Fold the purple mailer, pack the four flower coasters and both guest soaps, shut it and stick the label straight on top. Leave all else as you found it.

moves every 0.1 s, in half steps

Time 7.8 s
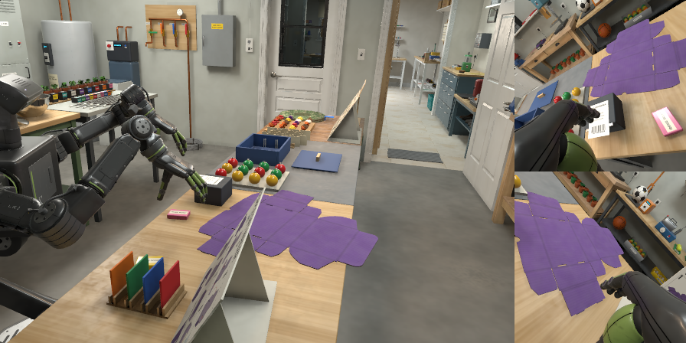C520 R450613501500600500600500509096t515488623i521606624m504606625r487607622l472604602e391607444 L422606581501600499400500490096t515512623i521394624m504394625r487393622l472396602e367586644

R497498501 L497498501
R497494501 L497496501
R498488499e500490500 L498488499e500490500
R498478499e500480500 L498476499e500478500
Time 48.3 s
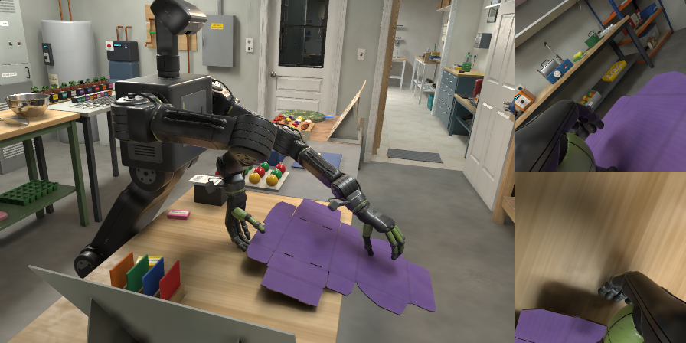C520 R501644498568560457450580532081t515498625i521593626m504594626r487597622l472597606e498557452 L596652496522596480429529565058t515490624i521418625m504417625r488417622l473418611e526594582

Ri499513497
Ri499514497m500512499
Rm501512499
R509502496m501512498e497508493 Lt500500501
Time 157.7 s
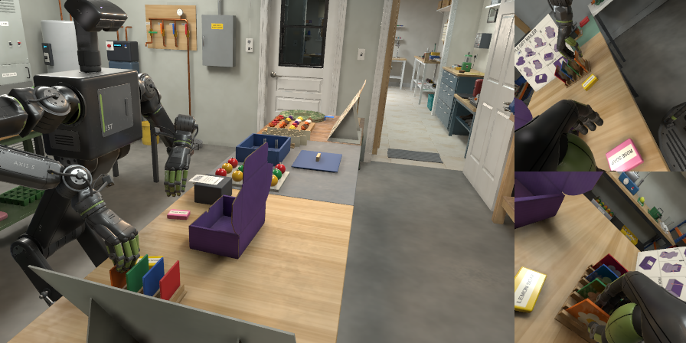C520 R423636451499600494597499475013t515532624i521560626m504560626r487561622l472563609e339553428 L434629553500600500510500600068t515495625i521412626m504412625r488411621l473411609e423623638

Rt500504500i500495500m500494500r500494500l500495500
Rt500504500i500494500m500494500r500494500l500494500
Rt500504500i500494500m500494500r500494499l500494500
Rt500504500i500494500m500495500l500494500
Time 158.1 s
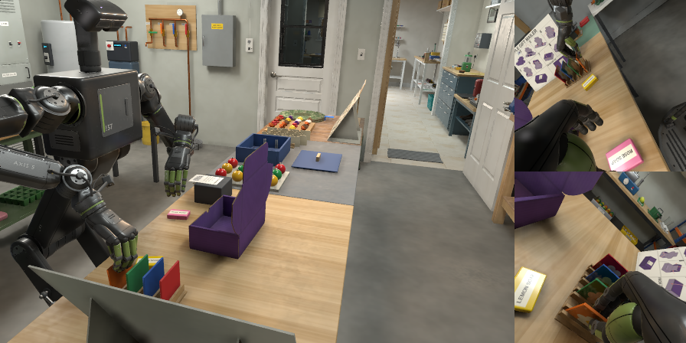C520 R423636451499600494597499475003t515536625i521554626m504553626r487553622l472556609e339553428 L434629553500600499510500600068t515495625i521412626m504412625r488411621l473411609e423623638

Rt500501499i500498499m500499499r500494500l500493500
Rt500508497i500496498m501498498
Rt501515494i500493496m501497497r501498499
Rt502519493i500493496m501496498r501496498
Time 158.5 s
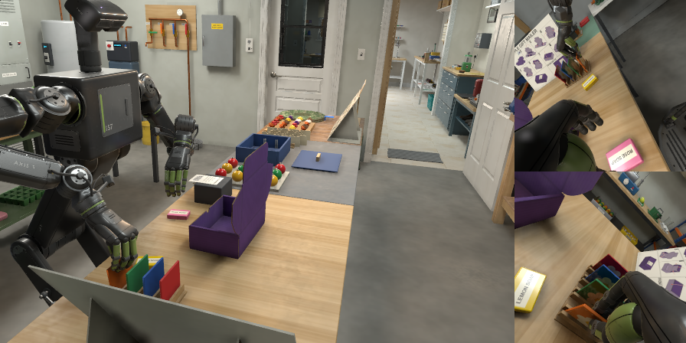C520 R423636451499600494597499475001t515536624i521552626m504552625r487551622l472550609e339553427 L434629553500600499510501600068t515495625i521412626m504412625r488411621l473411609e423623638

Rm500497499
Ri499491496m500496499r501497499l500499500
Rr501496498
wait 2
R501462503
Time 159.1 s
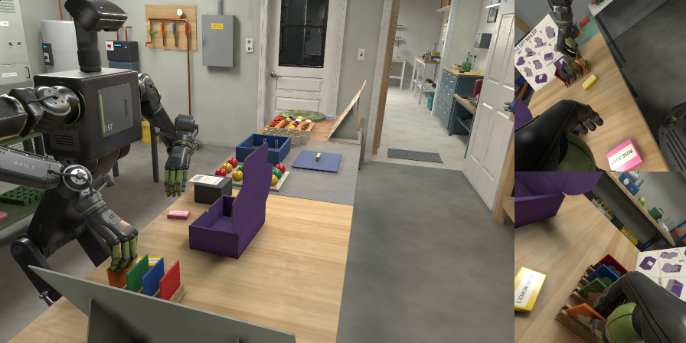C520 R423636451499600493597499475000t515537624i521552625m504552625r487551622l472550610e339553427 L434629553500600499510501600068t515495625i521412626m504412625r488411621l473411609e423623638

R499424502
R499402502e465474516
R501400505499500502500
R511412516500492504500
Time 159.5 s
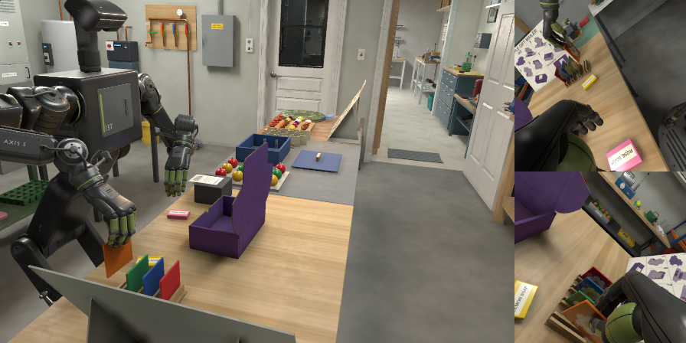C520 R423617451499600493597499475000t516537624i522553626m504552625r487549621l472549609e332548430 L434629553500600499510501600068t515495625i521412626m504412625r488411621l473411609e423623638

R525434532499482506500
R545460553496468507500
R561484569495458509500
R568498581494452510500
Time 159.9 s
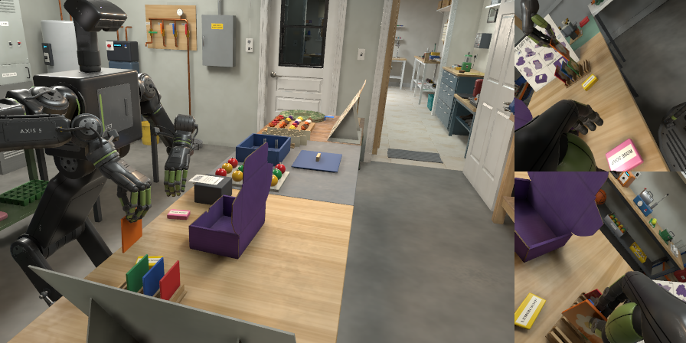C520 R432608461496599490600504496000t516538624i522553626m504552625r487549621l472549609e345556426 L434629553500600500510500600068t515495625i521412626m504412625r488411621l473411609e423623638

R572502586493450512500
R571502587493450512500
R569502586494450510500e637544520
R569502586494448510500e633532531
